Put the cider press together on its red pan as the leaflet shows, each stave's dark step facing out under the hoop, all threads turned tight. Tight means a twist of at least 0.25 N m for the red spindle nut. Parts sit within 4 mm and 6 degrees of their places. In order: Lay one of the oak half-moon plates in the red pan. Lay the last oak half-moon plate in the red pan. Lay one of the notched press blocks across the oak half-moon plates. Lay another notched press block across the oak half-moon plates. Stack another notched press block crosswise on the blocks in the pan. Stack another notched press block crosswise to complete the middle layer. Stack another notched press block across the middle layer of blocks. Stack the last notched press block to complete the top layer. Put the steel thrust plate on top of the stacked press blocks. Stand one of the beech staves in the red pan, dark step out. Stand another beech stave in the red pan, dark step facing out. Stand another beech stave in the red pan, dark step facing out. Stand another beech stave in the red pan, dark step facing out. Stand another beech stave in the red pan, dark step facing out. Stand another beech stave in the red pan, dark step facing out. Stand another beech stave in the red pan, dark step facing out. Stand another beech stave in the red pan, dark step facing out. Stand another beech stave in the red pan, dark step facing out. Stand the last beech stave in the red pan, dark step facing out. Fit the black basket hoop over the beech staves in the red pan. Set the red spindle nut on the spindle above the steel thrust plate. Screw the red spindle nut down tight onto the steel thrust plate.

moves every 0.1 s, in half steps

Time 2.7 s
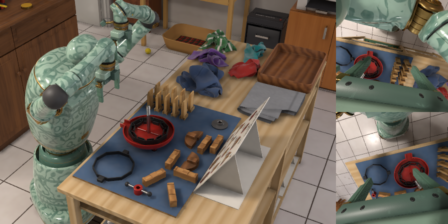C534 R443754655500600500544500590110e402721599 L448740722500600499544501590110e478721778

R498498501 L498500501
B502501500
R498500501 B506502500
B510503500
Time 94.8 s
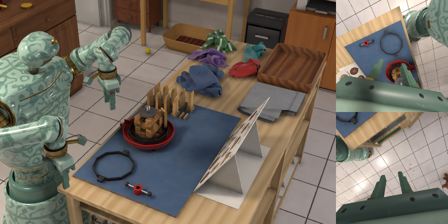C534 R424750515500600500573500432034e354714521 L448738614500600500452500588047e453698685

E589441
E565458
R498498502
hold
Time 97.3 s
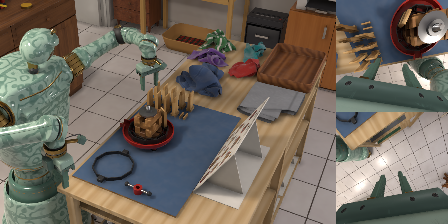C534 R424750515500600500573500432034e354714521 L483772703500600499426500432060e443733759

L542542613502436500500
L534544595502446500500
L525546574504458498500
L515538543504476498500
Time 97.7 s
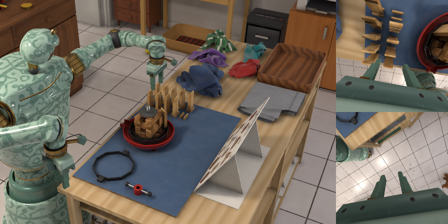C534 R424750515500600500573500432034e354714521 L489781721500600500455500411060e436742766

L507528519502490498500
L502524504
L500522500500500500500
L500514500
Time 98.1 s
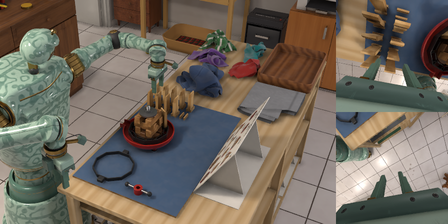C534 R424750515500600500573500432034e354714521 L490787722500600500457500410060e434744766

hold
hold
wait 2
L500510498
L502524496
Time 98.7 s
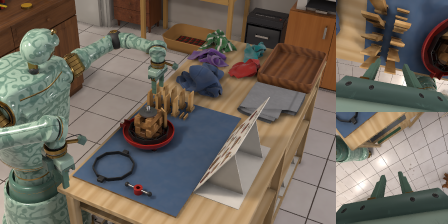C534 R424750515500600500573500432034e354714521 L490788722500600500457500410060e435744766

L502536496498502500500
L500542498
L498538500
L498530500500500498460
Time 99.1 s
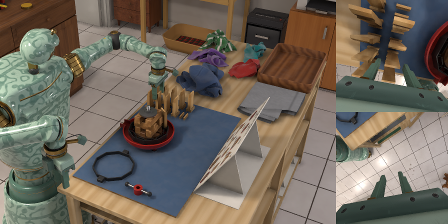C534 R424750515500600500573500432034e354714521 L491796721500600500456500410060e434745767

L498518500500500500460
L500504500500500500460
L500502502500500500490
L500500502500500500490
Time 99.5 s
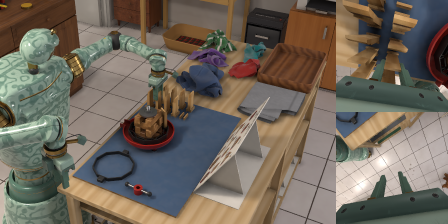C534 R424750515500600500573500432034e354714521 L491798721500600500456500410036e434745767

L500486502500500500490
L500474500
L498472500
L498474498500498500500
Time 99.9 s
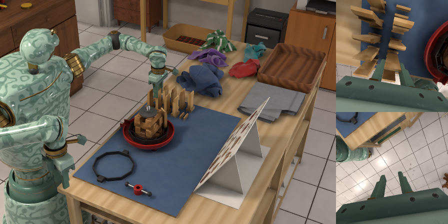C534 R424750515500600500573500432034e354714521 L491793721500600500457500410036e434745767

L493468491500494500500
L483458481500484500500
L461454455500466500500
L444456434500450500500
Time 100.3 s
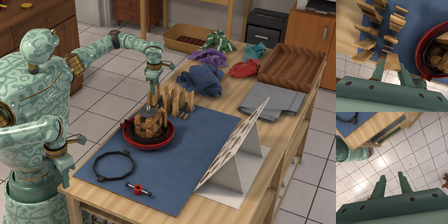C534 R424750515500600500573500432034e354714521 L485785714501600500474500403036e435743766

L439468428500446500500
L446482438500452500500e517480489
L461492457500466502500e513482491
L474496472498480502500e509488493
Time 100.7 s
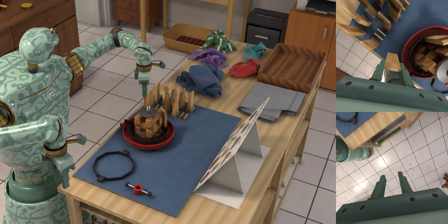C534 R424750515500600500573500432034e354714521 L475781703500600501504500400036e438740764

Re500500502 L478498474498482500500e509492493
L474496466500474500500
L458492447500460500500
L443490424500444500500
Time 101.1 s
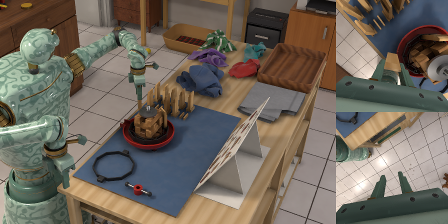C534 R424750515500600500573500432034e354714521 L468780693501600501528500404036e441737761

L436490405498430500500
L441490394498422500500
L452490384498414500500e569454403
L468490380498412500500
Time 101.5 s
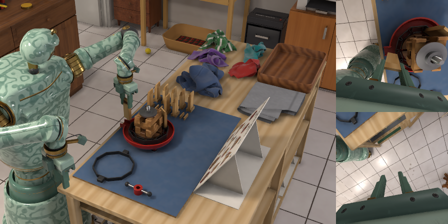C534 R424750515500600500573500432034e354714521 L457778670501600501578500437036e455728745

L498490384496416500500
L530490390496422500500
L565492404496434500500
L590496420498446500500
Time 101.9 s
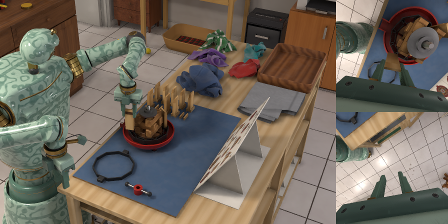C534 R424750515500600500573500432034e354714521 L465776648499600500599501485036e465724722

L601502437498452498500
L600508453498458496500
L580518478498466496500
L554526502500476498500
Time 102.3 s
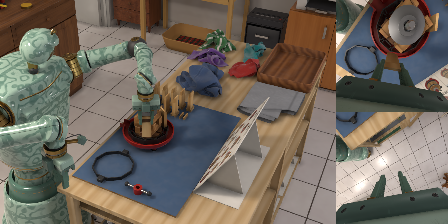C534 R424750515500600500573500432034e354714521 L483779640500600500599500514036e468726711

L529526518500486498500
L510522523e499508520
L501512516498498500500e497500518
Le500502506
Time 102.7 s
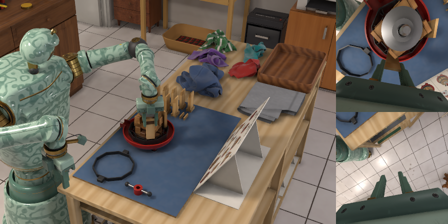C534 R424750515500600500573500432034e354714521 L486783644500600499598500518036e468728714

L498498500500500500500
hold
L500498500
hold
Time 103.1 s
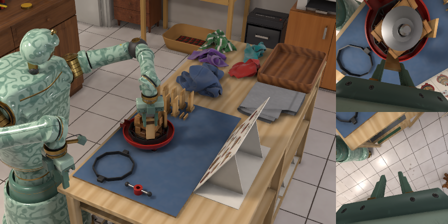C534 R424750515500600500573500432034e354714521 L486783644500600500598500518036e468728714

hold
hold
L498500502
L500504506
L499506508
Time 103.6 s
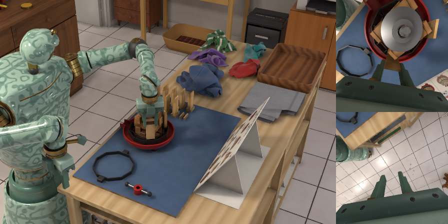C534 R424750515500600500573500432034e354714521 L486784644500600500598500518036e468729714

L500508506
L500510502
L498510500
L498510500
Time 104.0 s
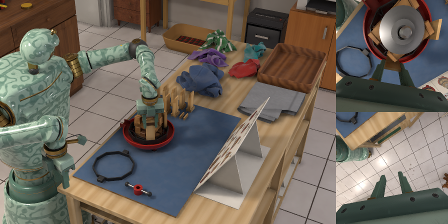C534 R424750515500600500573500432034e354714521 L486786645500600500598500518036e468730715

L498510500
L500510502
L500510502
L498510500
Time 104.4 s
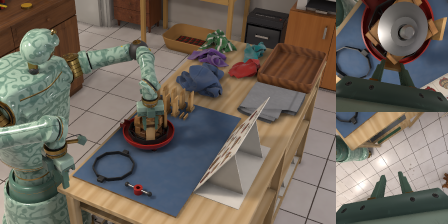C534 R424750515500600500573500432034e354714521 L486788645500600499598500518036e468731715

L498510500
L498510500
L498510502
hold
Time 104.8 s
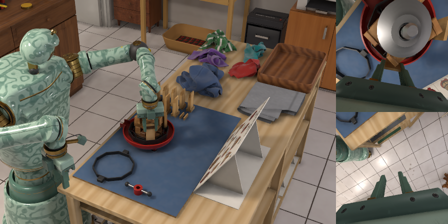C534 R424750515500600500573500432034e354714521 L486790645500600499598500518036e469732715

hold
hold
L500500500500500500500
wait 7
L500498500500500500511
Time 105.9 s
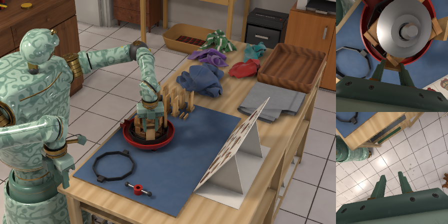C534 R424750515500600500573500432034e354714521 L486790645500600499598500518036e469732715

hold
hold
hold
hold
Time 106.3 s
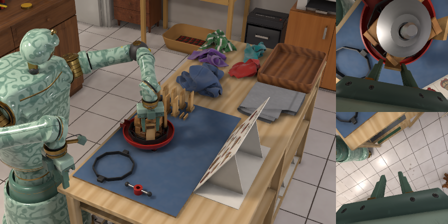C534 R424750515500600500573500432034e354714521 L486790644500600499598500518047e469732715

L498490502
L498476502
L498462500
L500456500
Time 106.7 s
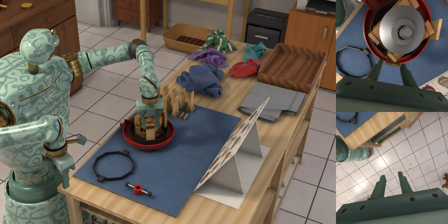C534 R424750515500600500573500432034e354714521 L486784645500600499598500518047e468730715

L500462500
L502470500
L513468509502502500500
L529458518502506500500
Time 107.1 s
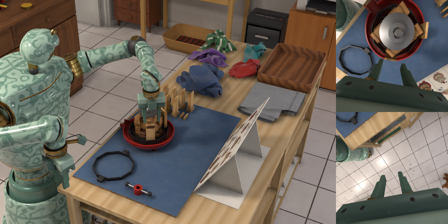C534 R424750515500600500573500432034e354714521 L488777646500600500599500517047e467726715

L546460527500508500500
L562474534500512500487
L554490532500510500500
L535498520500506498500
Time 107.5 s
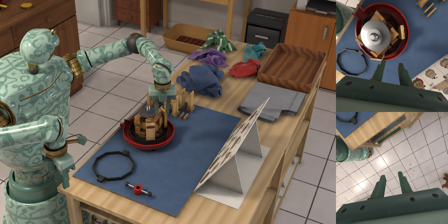C534 R424750515500600500573500432034e354714521 L498772651500600499599501510034e466723716

L527502518500506498500
L531502522500508498500
L543504541502512500500
L558506564502516500500
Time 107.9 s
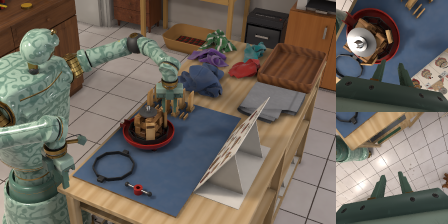C534 R424750515500600500573500432034e354714521 L507773659500600500600500502034e466724717

L560508588500520500500
L557508606500522500500
L552508618500524500500
L544508621500524500500
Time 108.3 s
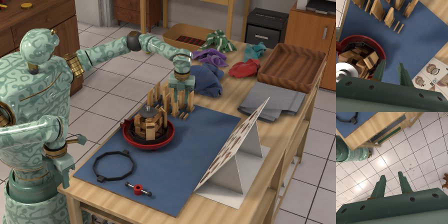C534 R424750515500600500573500432034e354714521 L519775682500600499599500485034e464725726

L538508623500524498500
L533508625502524498500
L531510626502524500500
L530512622502524500500
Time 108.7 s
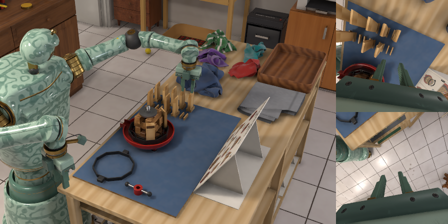C534 R424750515500600500573500432034e354714521 L527778708500600499595500468034e460728735

L527516608502522500500
L522522588502518500500
L514524555502512500500
L506522528
